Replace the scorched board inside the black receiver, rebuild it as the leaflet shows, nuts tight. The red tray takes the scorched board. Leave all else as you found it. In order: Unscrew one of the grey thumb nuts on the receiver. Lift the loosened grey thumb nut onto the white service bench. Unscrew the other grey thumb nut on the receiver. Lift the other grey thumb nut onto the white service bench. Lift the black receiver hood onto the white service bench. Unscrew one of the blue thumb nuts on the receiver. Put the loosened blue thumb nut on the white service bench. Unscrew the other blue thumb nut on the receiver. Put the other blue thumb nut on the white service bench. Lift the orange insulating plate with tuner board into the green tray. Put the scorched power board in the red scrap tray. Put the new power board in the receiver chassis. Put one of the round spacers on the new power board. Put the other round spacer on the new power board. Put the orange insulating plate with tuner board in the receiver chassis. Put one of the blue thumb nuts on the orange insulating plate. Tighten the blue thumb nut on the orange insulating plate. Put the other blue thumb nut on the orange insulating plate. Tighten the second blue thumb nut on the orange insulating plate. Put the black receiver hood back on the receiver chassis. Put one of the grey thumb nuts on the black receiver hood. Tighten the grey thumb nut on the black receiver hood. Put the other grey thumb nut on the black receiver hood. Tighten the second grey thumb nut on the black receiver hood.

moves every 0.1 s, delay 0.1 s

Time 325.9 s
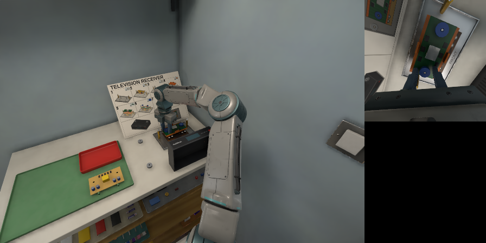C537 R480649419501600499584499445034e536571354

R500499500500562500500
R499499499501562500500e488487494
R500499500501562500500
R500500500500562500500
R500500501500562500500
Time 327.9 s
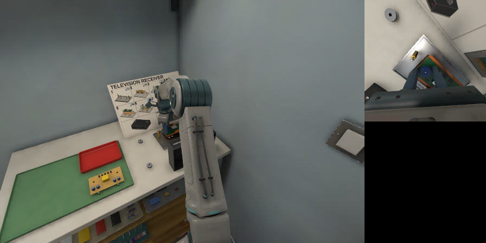C537 R481649419501600500527500596034e506554343

R500500500500512500487
R500500500500479500500
R500500499500454500500
R500500499500440500496e518502505
R500500499500438500500
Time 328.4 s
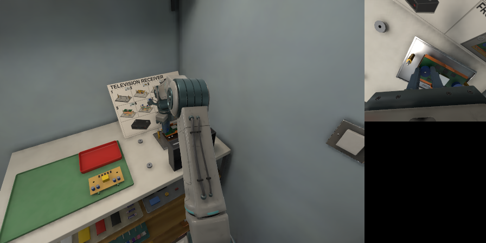C537 R480649419501600500531500595024e505554342

R500500499500437500500
R500500499499437500500
R500500499499437500500e518506506
R500500499499438499500
R500500499499438499500
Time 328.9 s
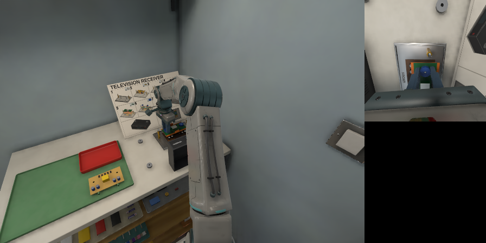C537 R480649419500600500431500572023e514556345

R500500499499438499500e517508507
R500500499499437500500
R500500499499437500500
R500500499499438500500
R500500499499438500500e516511507
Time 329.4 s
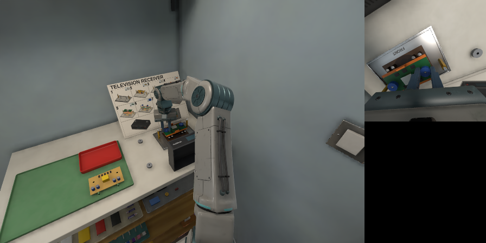C537 R480649419500600500404500474023e522559348

R500500499499438499500
R500501499500438499500
R500501499500438500500e515512507
R500501499499437500500
R500501499499437500500
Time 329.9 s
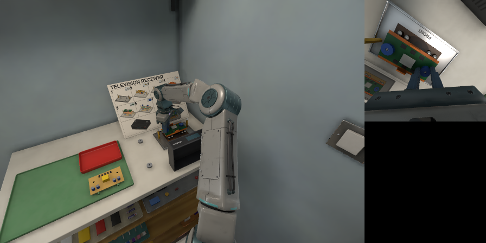C537 R480649419501600500466500406023e529564351

R500501499499438500500e513514506
R500501499499438500500
R500501499499437500500
R500501499499437500500e512515506
R500501499499438499500
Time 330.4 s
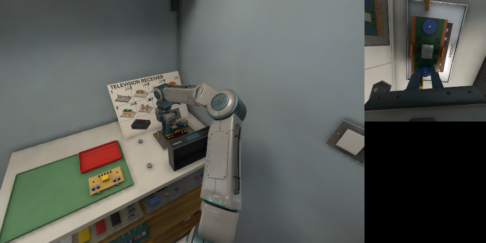C537 R480648419501600500575499433023e535570354

R500501499500438499500e510516507
R500501499500442500500
R500501499499461500500
hold
hold
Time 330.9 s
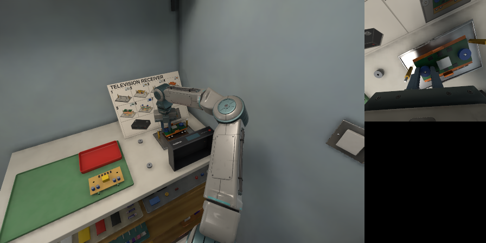C537 R480649419501600500597499523023e540577356

hold
R500501499500524500511
R500501499500548500500e494491497
R500499500500561500500
R500500500500562500500
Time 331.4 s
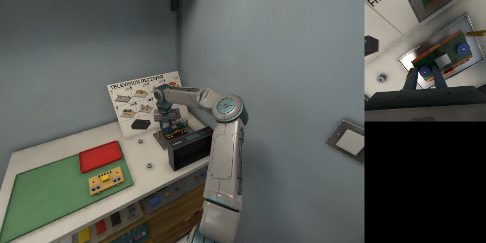C537 R480649419501600500600499496034e539575356

R500500501500562500500
R500500500500563500500e490488495
R500499500501563500500
R501499500501562500500
R499499500500562500500
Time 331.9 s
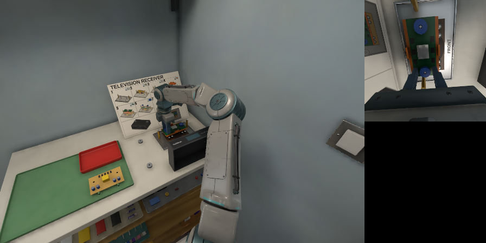C537 R480649419501600499553499415034e534569353

R500500500500562501500e488489494
R500500500500562500500
R501499499501562500500
R499499500500562500500e486490494
R500500500500563500500
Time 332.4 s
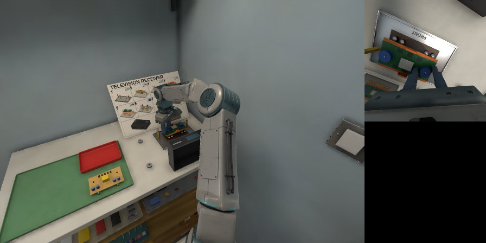C537 R480649419501600499451500413034e526562350

R501500501500563500500
R499500500501562500500e486491494
R499499499501562500500
R501500500500562501500
R500500500500562501500
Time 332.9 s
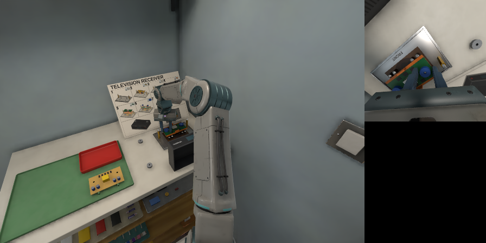C537 R480649419501600500401501512034e519558347

R500500500500562500500
R500500500500562500500e485495495
R500499500501562500500
R501500500501562500500
R500500500500562500500
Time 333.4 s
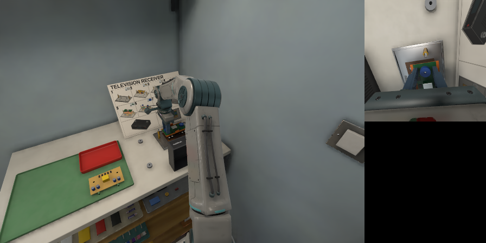C537 R481649419500600500463500593034e511555344

R499499500500563500500e486498496
R500499500500559500500
R500499500501539500500
R500500500500512500486
R500500500500479500500
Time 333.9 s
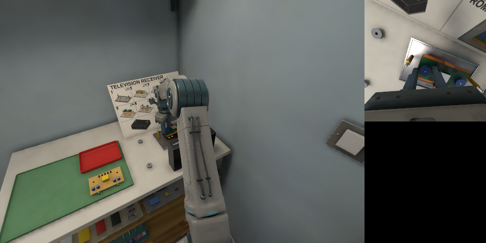C537 R480648419501600500556500583034e504554342

R501501500500454500500
R500501500500440500500
R500501500500437500500e518504505
R500501500500437500496
R500501500500437500500
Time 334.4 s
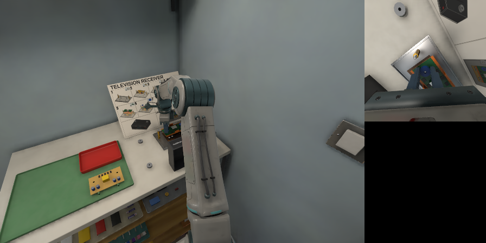C537 R480648419500600500489500599024e509554344

R500501500500437499500e517505506
R500501500500438499500
R500501499499438500500
R500501499499438500500
R500501499499437499500e518509507
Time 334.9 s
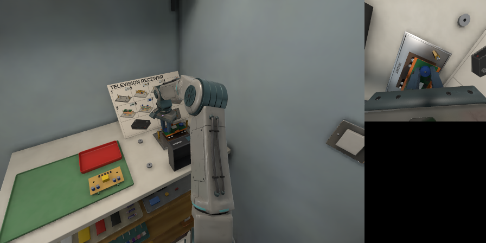C537 R480648419500600500407500537023e517557346

R501501499499437499500
R501501499499438499500
R501501499499438500500
R501501499499438500500e516512507
R500501499499437499500
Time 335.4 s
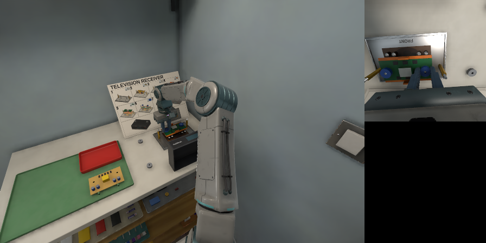C537 R480648419500600500423500436023e525561349

R500501499499438499500
R500501499500438499500e514513507
R500501500500438500500
R500501500499437500500
R500502500499437500500
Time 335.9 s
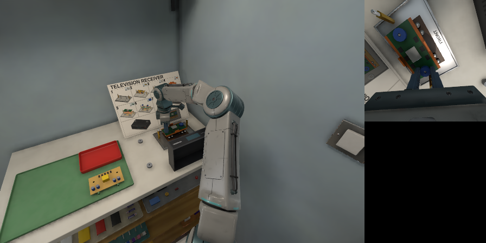C537 R480648419501600500519500402023e532567352

R500502500499437500500e513515506
R500502500499438500500
R500502500499438500500e512516506
R500502500500438500500
R500502500500441500500e510516506
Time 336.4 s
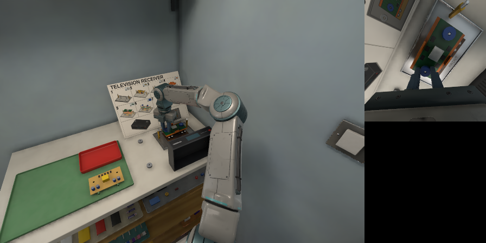C537 R480648419501600500596499470023e537574355

R500502500500461499500
hold
hold
R500502500500500500500
hold
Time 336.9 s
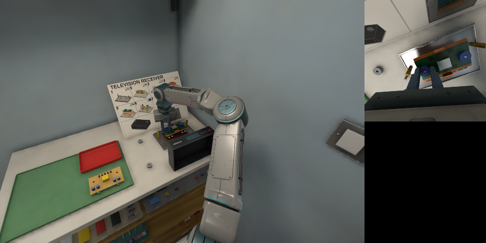C537 R480648419501600500597499526023e540577357

hold
R500502500500524500511
R500502500500548500500
R500501500500563500500e491487495
R500499500500563500500
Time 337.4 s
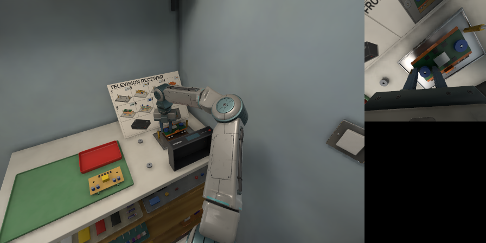C537 R480649419501600500599499486034e539575356

R501499500500563500500
R500500500500562500500
R499500499501562500500e490487494
R500500500501562500500
R500500500500563500500
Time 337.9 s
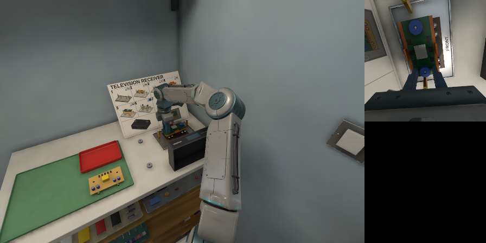C537 R480648419501600500534500406034e533568353

R500499500500563501500
R500499500500562501500e488489494
R501499500500562500500
R500500500500562500500
R499500500500562500500e486490494
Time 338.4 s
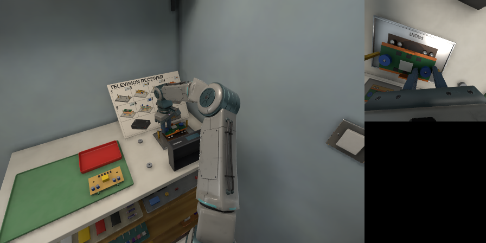C537 R480648419501600499433500425034e527563350

R500500499501562500500
R501500500500562500500
R500500500500563500500e485492494
R500499500500563500500
R500500500501562500500
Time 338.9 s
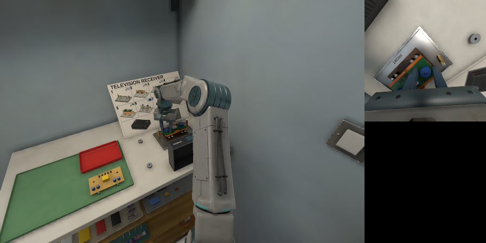C537 R480648419500600500403500523034e519558347

R500499500501562500500
R500500500500562500500e486496495
R500499500500562501500
R500500500500562501500
R500500500501562500500
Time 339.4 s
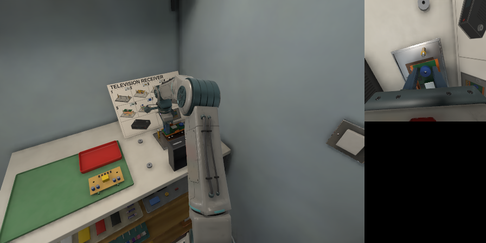C537 R480648419500600500474500597034e511555344

R500500500500562500500e485497495
R500500500500558500500
R501499500500539500500
R499500500500513500486
R500500500500479500500
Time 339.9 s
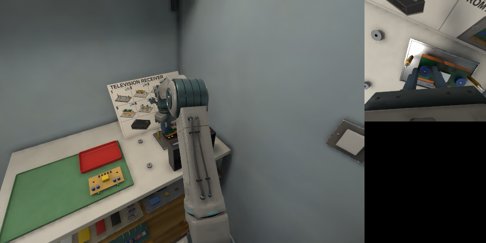C537 R481648419500600500557500582034e504554342

R500501500500454500500
R500501500500440500500e518502505
R500501500500437500500
R500501500500437500496
R500501500500437499500
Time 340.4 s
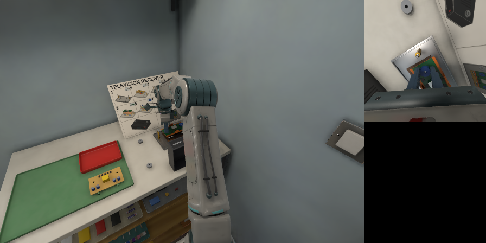C537 R480648419500600500478500598023e509555344

R500501500500438500500e518506505
R500501500500438500500
R500501499500438500500
R500501499500437500500e518508507
R500501499499437499500
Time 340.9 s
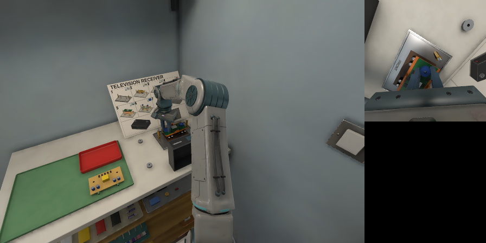C537 R480648419500600500404500527023e517557346

R501501499499438499500
R501501499499438499500
R501501499499438500500e517511507
R501501499499437500500
R501501499500437499500
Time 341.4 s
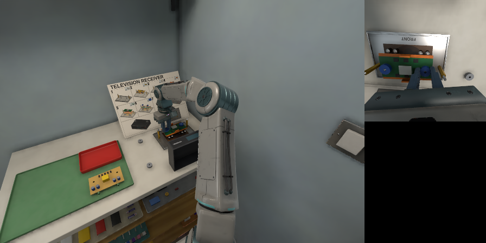C537 R480648419500600500430500428023e525561349

R501501499500438499500e515513508
R500501499499438499500
R500501499499438499500
R500501500499437499500
R501501500499437500500e513515507
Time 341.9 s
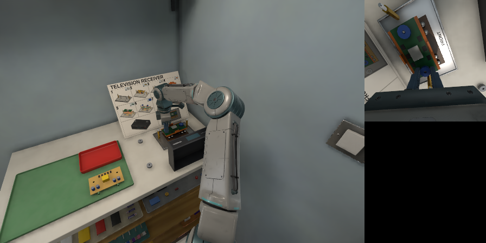C537 R480648419501600500519500402023e532567352

R501501500499438500500
R501501500499438500500
R500501500500438500500e511515506
R500501500500437500500
R500501500499441500500
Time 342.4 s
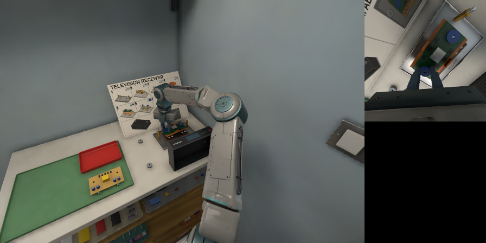C537 R480648419501600500598499481023e538574355

R500501500500461499500
hold
hold
hold
R500501500500524500511e498498499
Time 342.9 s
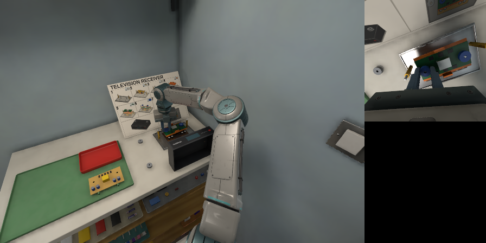C537 R480648419501600500597499526023e540577357

R500501500500548500500
R500501500500562500500
R500499500500562500500e490486495
R500500500500562500500
R500500500500563500500
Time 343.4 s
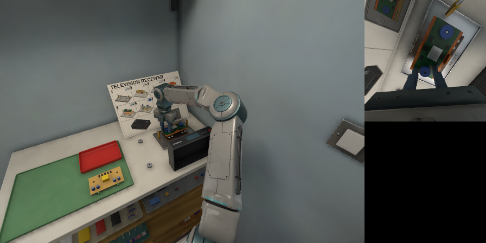C537 R480648419501600499584499446034e537573355

R500499499501563500500e489486494
R500499499501562500500
R501500500500562500500
R500500500500562500500
R500500500500562500500e488490495
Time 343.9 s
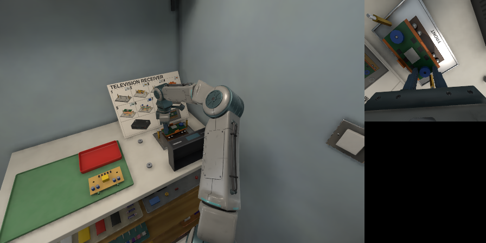C537 R480648419501600499492500400034e531566352

R500500500500562500500
R500499500500563500500
R500499500501563500500
R499499500501562500500e486490494
R500500500500562501500
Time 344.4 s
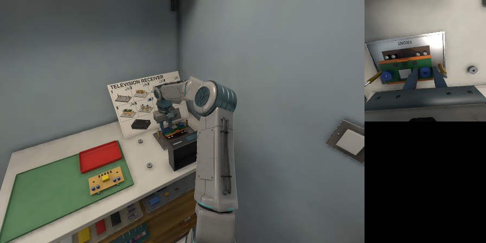C537 R480648419501600500408501460034e524560349

R500500501500562501500
R500500500500562500500
R500499500500562500500e485494494
R500500500500562500500
R501500499501562500500
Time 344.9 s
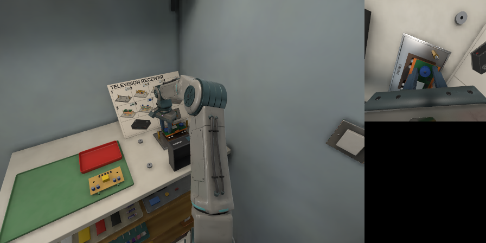C537 R481648419500600500421500561034e516556346

R500500500501562500500
R500499500500563500500e486496495
R500500500500563500500
R500500500500562500500
R499500499501558500500
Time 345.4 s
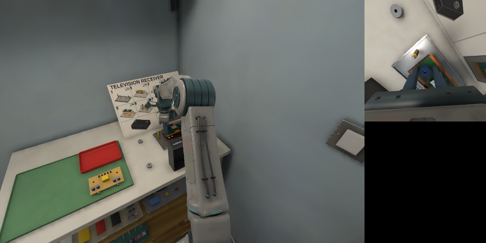C537 R480648419501600500506500600034e508554343

R500499500501538500500
R501500500500512500486
R501500500500479500500e509502503
R501501500500454500500
R500501500500440500500
